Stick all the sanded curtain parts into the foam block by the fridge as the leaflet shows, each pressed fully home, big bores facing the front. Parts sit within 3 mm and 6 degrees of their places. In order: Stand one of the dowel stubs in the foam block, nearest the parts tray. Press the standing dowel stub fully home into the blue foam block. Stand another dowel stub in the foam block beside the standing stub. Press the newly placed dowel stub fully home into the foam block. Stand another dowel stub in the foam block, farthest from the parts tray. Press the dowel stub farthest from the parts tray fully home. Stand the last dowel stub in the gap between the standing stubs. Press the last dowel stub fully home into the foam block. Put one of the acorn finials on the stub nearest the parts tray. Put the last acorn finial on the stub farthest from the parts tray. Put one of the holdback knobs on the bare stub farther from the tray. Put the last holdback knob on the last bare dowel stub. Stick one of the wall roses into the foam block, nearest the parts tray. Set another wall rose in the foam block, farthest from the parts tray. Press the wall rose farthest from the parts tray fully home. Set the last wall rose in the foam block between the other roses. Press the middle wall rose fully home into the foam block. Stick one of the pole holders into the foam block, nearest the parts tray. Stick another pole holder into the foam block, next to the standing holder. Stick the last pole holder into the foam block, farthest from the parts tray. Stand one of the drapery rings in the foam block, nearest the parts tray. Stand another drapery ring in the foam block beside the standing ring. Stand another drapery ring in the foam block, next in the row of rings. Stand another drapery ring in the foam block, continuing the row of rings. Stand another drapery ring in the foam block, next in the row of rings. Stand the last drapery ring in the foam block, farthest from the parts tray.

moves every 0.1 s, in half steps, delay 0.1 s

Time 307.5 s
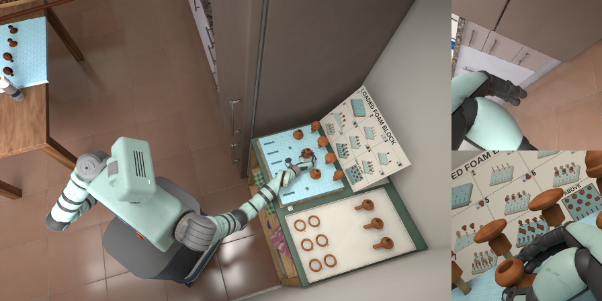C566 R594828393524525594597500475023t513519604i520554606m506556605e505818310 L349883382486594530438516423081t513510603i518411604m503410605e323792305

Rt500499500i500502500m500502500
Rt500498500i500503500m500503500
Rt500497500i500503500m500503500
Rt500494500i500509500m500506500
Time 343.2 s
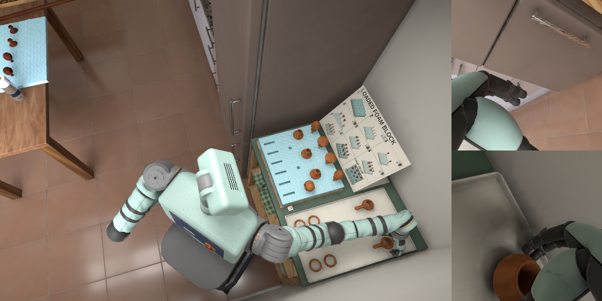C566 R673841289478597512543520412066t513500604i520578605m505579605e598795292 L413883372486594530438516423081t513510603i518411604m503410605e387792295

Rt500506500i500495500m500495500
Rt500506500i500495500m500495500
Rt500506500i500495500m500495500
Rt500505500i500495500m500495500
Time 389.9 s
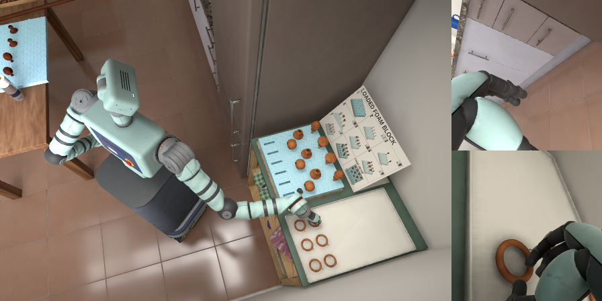C566 R590843315500600500590500456010t514523590i514556591m505537562e495802319 L328883455486594531438516423081t513510603i518411604m503410605e302792378

R499528504
R499518502
R499506502
hold
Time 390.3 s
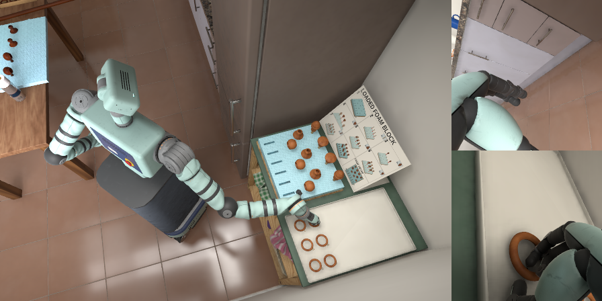C566 R590848315500600500590500456010t514523590i515555591m505537562e495803320 L328883455486594531438516423081t513510603i518411604m503410605e302792378

hold
Rt500502500i500498501
Rt500505500i500496501
hold
Ri500496500
Ri500496500
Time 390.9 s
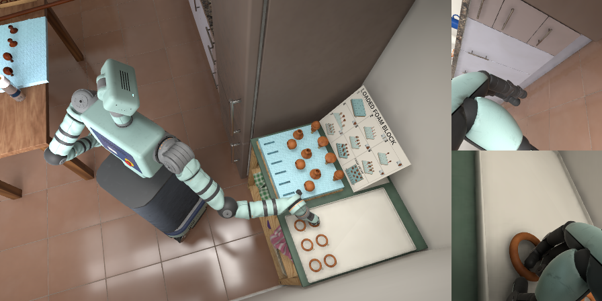C566 R590848315500600500590500456005t514527590i515553591m505537562e495803320 L328883455486594531438516423081t513510603i518411604m503410605e302792378

Ri500496501
Rt500501500i500496501
R498500501500500500500t500503501i500496501
Rt501500500i500499500
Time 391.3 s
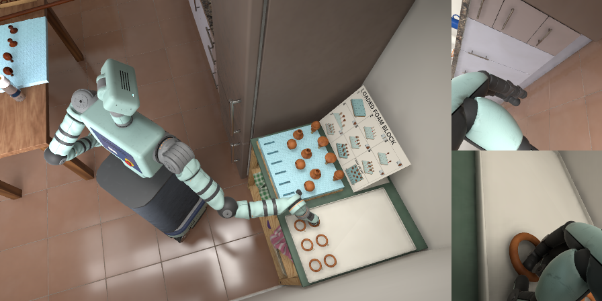C566 R590848315500600500590500456002t514528590i515548591m505537562e495803320 L328883455486594531438516423081t513510603i518411604m503410605e302792378

Rt500501499i500499499m500500498
Rm500500497
R499494502t500503499i500497499
R499486502m500500497
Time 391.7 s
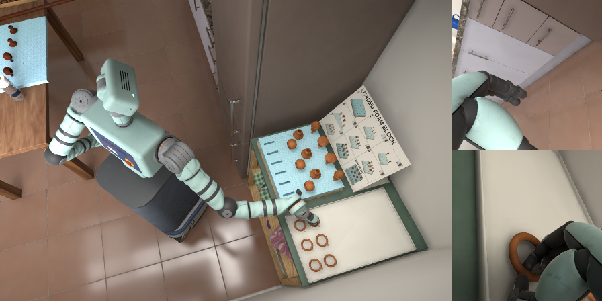C566 R590848315500600500590500456001t514529590i515548591m505537561e495803320 L328883455486594531438516423081t513510603i518411604m503410605e302792378

R499478502
R498478501i500498499m500500498
R498484501
R499492502
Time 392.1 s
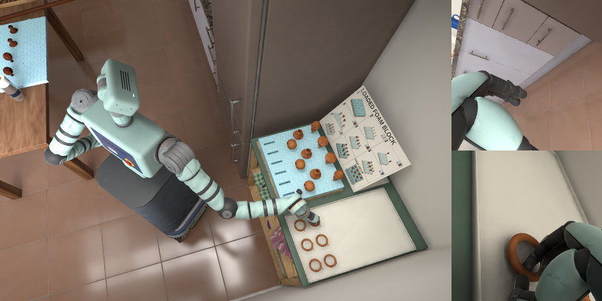C566 R590845315500600500590500456000t514529590i515547591m505537558e495802319 L328883455486594531438516423081t513510603i518411604m503410605e302792378

Rt501502499
hold
hold
hold
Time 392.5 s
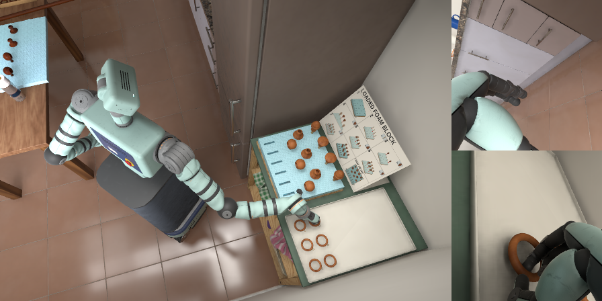C566 R590845315500600500590500456000t515529590i515547591m505537557e495802319 L328883455486594531438516423081t513510603i518411604m503410605e302792378

R499496504
hold
R499496504
hold
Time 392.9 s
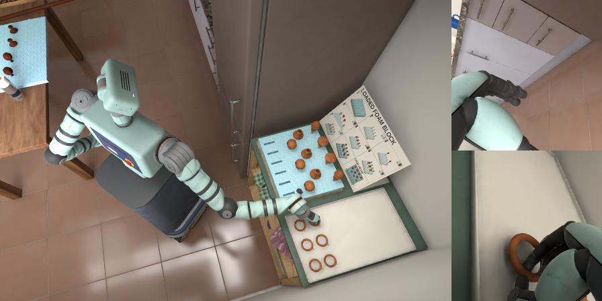C566 R590845316500600500590500456000t515529590i515547591m505537557e495802319 L328883455486594531438516423081t513510603i518411604m503410605e302792378

R499496502
hold
R498484501
R497462503500504500500
R488440513500514500500
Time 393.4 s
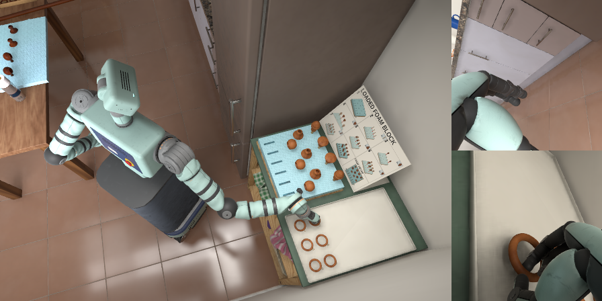C566 R590842316500600500590500456000t515529590i515547591m505537557e495802319 L328883455486594531438516423081t513510603i518411604m503410605e302792378

R476424529500528500500
R465430538498542499500
R457450544498554499500
R456470548498558499500e509536573
